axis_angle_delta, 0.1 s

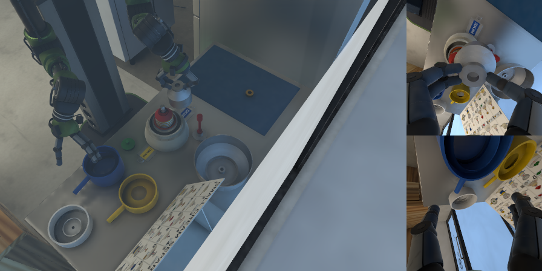R 397 -436 943, 54 -36 -76, 80 51 32, 126, tips 0 -75 146, 12 74 147, -12 74 147. L 527 -55 1033, 1 0 -100, 93 37 1, 36, tips 0 26 128, 12 -27 130, -12 -27 131. Base. Camera 1004 -580 1844, -31 44 -85, 81 58 1

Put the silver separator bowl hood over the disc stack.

right position: 0.0 0.0 0.0; thumb: 0.0 0.0 0.0; index: 0.0 0.0 0.0; middle: 0.0 0.0 0.0
left position: -2.6 -4.0 0.7; rotation: 0.08 0.42 -0.90 0.4; gripper: 2.1; thumb: 0.0 -0.6 -0.3; index: 0.0 0.6 -0.2; middle: 0.0 0.6 -0.2
base: 0.0 0.0 0.0
